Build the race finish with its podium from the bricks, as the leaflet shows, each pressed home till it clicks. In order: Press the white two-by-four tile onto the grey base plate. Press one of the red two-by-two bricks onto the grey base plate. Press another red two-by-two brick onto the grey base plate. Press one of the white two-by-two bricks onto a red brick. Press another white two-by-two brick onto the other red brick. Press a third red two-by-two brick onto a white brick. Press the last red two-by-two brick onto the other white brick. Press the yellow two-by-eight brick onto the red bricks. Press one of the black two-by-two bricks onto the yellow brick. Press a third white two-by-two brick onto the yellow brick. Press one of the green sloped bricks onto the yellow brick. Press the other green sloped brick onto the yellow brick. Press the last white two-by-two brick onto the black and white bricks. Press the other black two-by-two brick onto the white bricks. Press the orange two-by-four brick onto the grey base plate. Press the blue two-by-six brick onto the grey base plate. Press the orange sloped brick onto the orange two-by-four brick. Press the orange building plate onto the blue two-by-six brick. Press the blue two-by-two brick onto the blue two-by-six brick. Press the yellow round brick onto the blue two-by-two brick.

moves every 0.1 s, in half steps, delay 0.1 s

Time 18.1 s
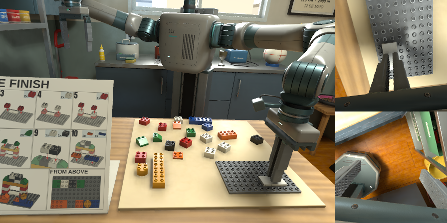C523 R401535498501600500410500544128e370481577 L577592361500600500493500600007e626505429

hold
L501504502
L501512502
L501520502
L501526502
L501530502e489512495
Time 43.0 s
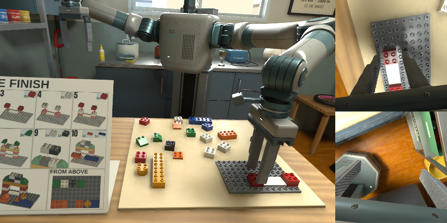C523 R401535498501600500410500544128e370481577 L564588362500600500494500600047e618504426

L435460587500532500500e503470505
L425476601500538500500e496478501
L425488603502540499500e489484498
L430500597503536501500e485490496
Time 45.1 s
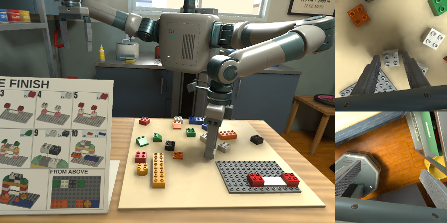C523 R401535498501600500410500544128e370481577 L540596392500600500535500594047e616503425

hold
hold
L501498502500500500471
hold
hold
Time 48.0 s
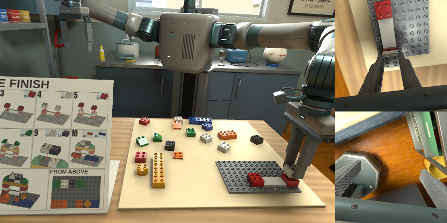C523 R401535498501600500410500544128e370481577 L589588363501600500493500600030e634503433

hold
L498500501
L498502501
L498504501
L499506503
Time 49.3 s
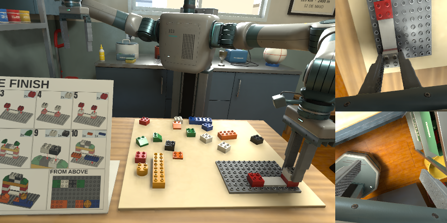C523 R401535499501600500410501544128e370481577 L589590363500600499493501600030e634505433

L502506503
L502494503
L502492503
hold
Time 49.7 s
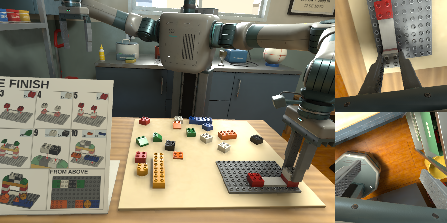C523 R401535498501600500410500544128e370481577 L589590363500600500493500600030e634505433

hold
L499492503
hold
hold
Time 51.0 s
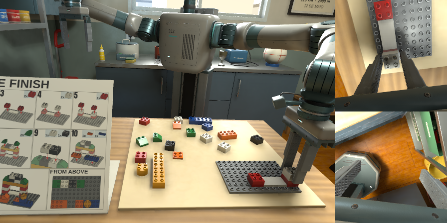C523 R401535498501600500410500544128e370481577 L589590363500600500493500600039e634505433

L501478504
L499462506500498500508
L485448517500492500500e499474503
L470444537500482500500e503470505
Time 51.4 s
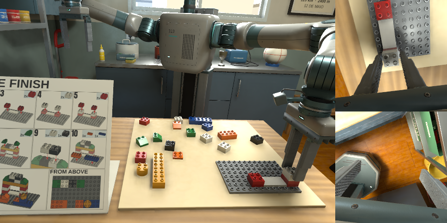C523 R401535498501600500410500544128e370481577 L589588363500600500493500600048e635504433

L447454562500470500500e508472509
L429468584500460500500e507478507
L417486599501454502500e502484503
L411496605501450502500
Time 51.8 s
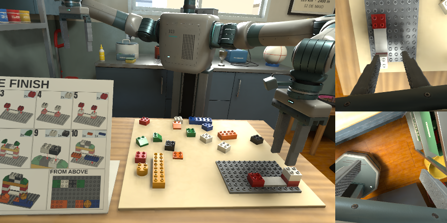C523 R401535499501600500410500544128e370481577 L580580373500600499476501597047e637499435

L411506605501450502500
L412510602501452502500
L419516595503456501500
L430520586503460501500
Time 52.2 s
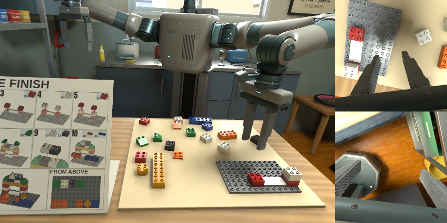C523 R401535499501600500410500544128e370481577 L567581387500600499453501588047e636498435

L441526571501466502500e473498485
L452528558501474502500
L467530541501482502500
L481528525
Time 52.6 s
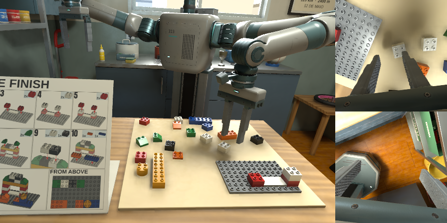C523 R401535498501600500410500544128e370481577 L557585399500600500436500577047e632497433

L492522513500494500500
hold
hold
hold
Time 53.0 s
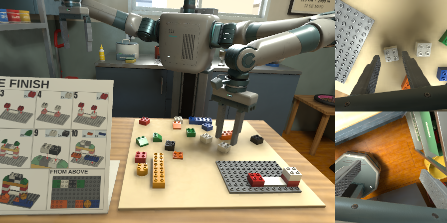C523 R401535498501600500410500544128e370481577 L554589402500600500433500574047e631499432

hold
L501520502500496500500
L501540502500494500500
L501546502500494500500
L501536502
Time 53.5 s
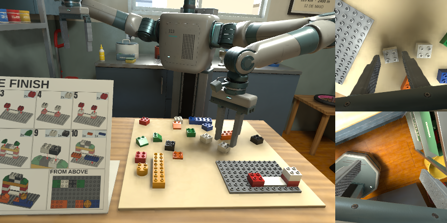C523 R401535499501600500410500544128e370481577 L554591402500600500431500573047e630500432

hold
L501508502
hold
hold
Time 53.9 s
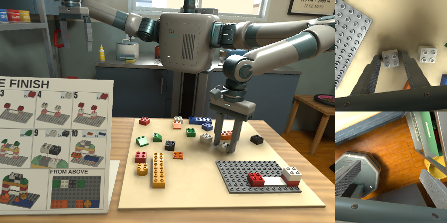C523 R401535499501600500410500544128e370481577 L554596402500600500430500572047e630502431

hold
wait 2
L501498502500500500471
hold
hold
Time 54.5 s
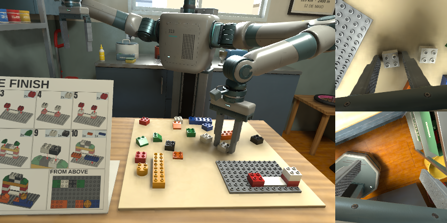C523 R401535499501600500410500544128e370481577 L554596402500600500430500572039e630502431

hold
L502490499
L503476493500504500500
L507462478500512500500
L513456458500522500500
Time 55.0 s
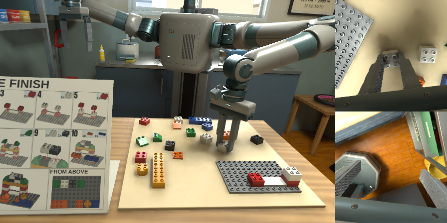C523 R401535499501600500410500544128e370481577 L554595401500600500431500572030e630502431

L518456437500532500500
L521460421500540500500e484486494
L523464412500544500500
L524470407500546500500
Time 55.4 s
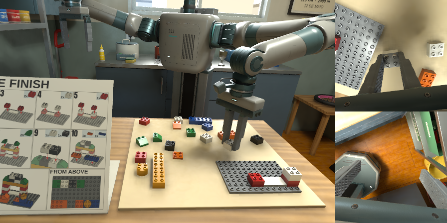C523 R401535499501600500410500544128e370481577 L557588393500600500443500582030e630500431

L526474406498546501500
L526480406498548501500
L526488410497546499500
L524494417497544499500
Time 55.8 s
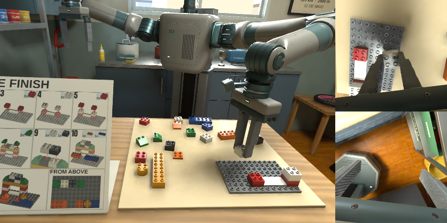C523 R401535499501600500410500544128e370481577 L561584377500600501465499594030e626499429

L520502426497538499500
L518512440497530499500
L513516458497522499500
L508520476
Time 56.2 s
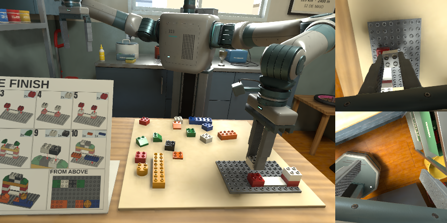C523 R401535498501600500410500544128e370481577 L564585364500600501487499599030e620501427

L505516489
L502510496500502500500
hold
hold
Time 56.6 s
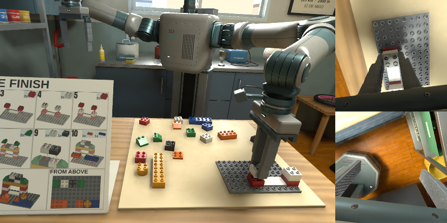C523 R401535499501600500410500544128e370481577 L565587361500600500492500600030e619503426

L499498503
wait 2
L498500501
L498502501
L501504502
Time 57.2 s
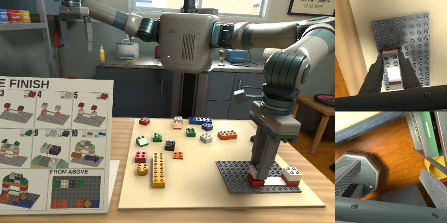C523 R401535499501600500410500544128e370481577 L565588361500600500493500600030e618503426

L502506503
L504506502
L503506501
L503510501
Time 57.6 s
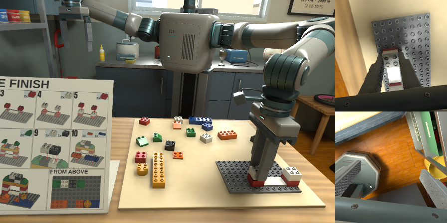C523 R401535499501600500410500544128e370481577 L565589361500600500493500600030e618504426

L501516502
L501522502
L501526502
L501524502
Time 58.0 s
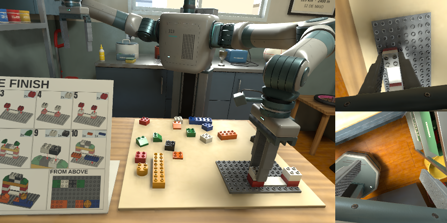C523 R401535499501600500410501544128e370481577 L565590361500600500493500600030e618505426

L501520502
L502508503
L502496503e497494499
L502492503e497492499
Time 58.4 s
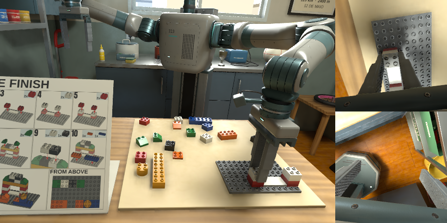C523 R401535499501600500410501544128e370481577 L565590361500600500493500600030e618505425

Le493492497
L501492502
hold
hold
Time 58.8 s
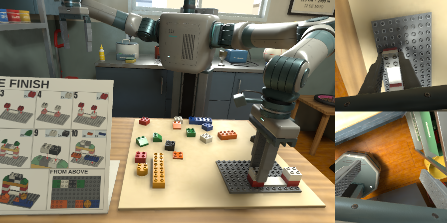C523 R401535498501600500410500544128e370481577 L565590361500600500493500600030e618504426

hold
hold
L501508502
L502516503
L502510503
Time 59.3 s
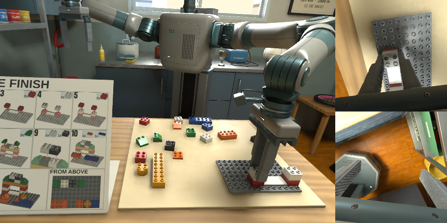C523 R401535498501600500410500544128e370481577 L565590361500600500493500600030e618503426

L501498502500500500510
L501498502500500500509
hold
L501496502
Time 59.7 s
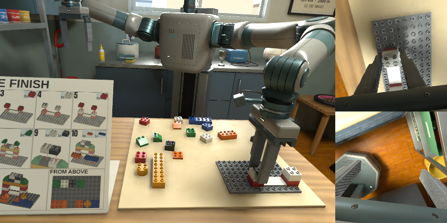C523 R401535499501600500410500544128e370481577 L565590361500600500493500600039e618504426

L502490503
L501476504
L497460507500500500508
L482452519500504500500
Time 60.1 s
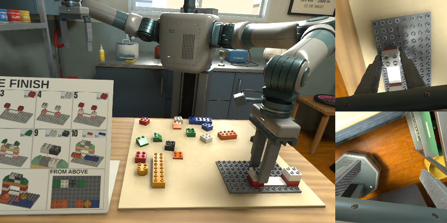C523 R401535499501600500410500544128e370481577 L565588361500600500493500600039e619503426

L462450540500508500500
L438460566500512500500
L418470586500514500500
L405480599500516500500e477480494
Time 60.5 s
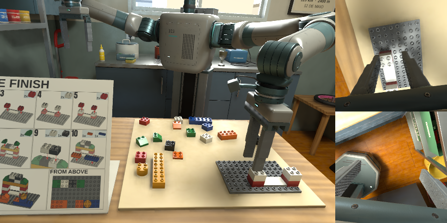C523 R401535499501600500410500544128e370481577 L560582366500600500496500600047e619500426

L398488607500518500500e468478492
L396494611503520501500
L394496612503520501500
L395498613503520501500
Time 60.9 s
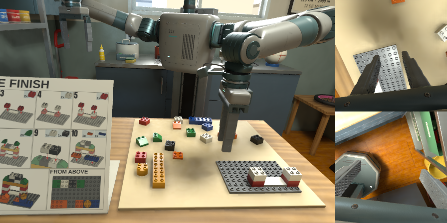C523 R401535499501600500410500544128e370481577 L544580382500600499506501600047e616496426

L394500612501518502500
L396502611501518502500e427486484
L396504611501518502500
L397504612501520502500
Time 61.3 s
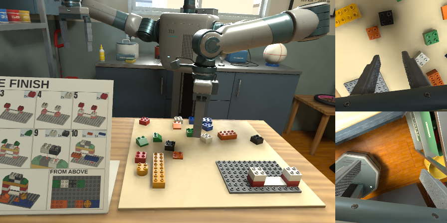C523 R401535499501600500410500544128e370481577 L527580399500600499516501599047e607494423

L396504611501520502500
L396508611500520500500
L396510611502520499500e386494492
L399512608503518501500
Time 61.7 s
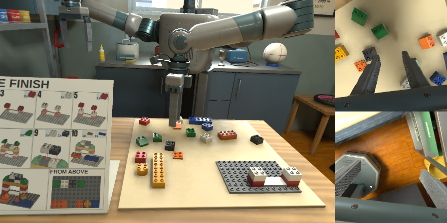C523 R401535499501600500410500544128e370481577 L509581417500600499527501596047e592493421

L403512603501518502500
L414514594501516502500
L424514584501514502500
L437516571501512502500
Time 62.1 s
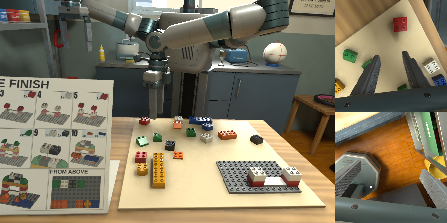C523 R400535499501600500410500544128e370481577 L493583433500600500536500593047e574492421

L448520559501510502500
L463522542
L476524526500504500500
hold
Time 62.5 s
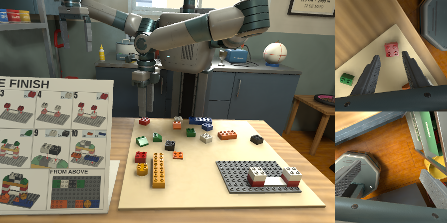C523 R400535499501600500410501544128e370481577 L483587444500600500542500591047e561495422

L497510507
hold
hold
hold
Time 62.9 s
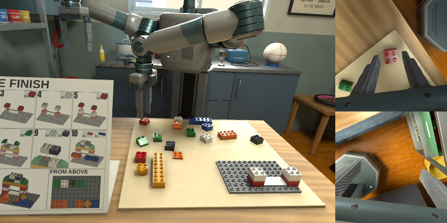C523 R401535499501600500410501544128e370481577 L482589445501600500543500590047e560496422

hold
hold
L503498501
L504498499
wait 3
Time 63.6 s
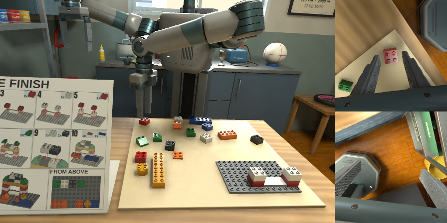C523 R401535499501600500410501544128e370481577 L482589445501600500543500590047e560496422

L506520498
L508540497501498502500e496524498
L508546497
L505536497
L504520499498498501500
